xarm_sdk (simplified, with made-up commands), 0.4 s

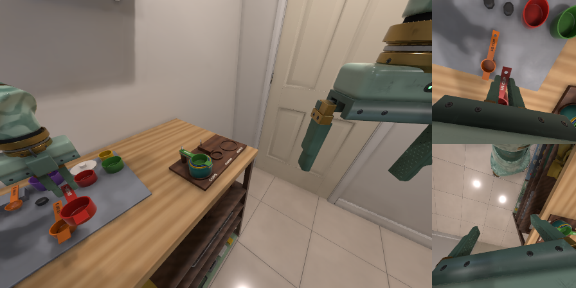R 384 -150 278, 0 0 -100, 0 100 0, 110. L 384 416 125, -1 0 -100, 87 -49 -1, 17. Base. Camera 208 14 412, 82 13 -55, 15 -99 0
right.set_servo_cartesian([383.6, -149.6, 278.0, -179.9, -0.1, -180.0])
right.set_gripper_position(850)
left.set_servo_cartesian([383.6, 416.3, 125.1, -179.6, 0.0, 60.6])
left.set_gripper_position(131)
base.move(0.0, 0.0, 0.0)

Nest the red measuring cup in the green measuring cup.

right.set_servo_cartesian([383.5, -149.7, 278.1, -180.0, -0.1, -180.0])
left.set_servo_cartesian([468.3, 336.4, 125.0, -180.3, 0.1, 62.5])
left.set_gripper_position(0)
base.move(0.0, 0.1, 0.0)
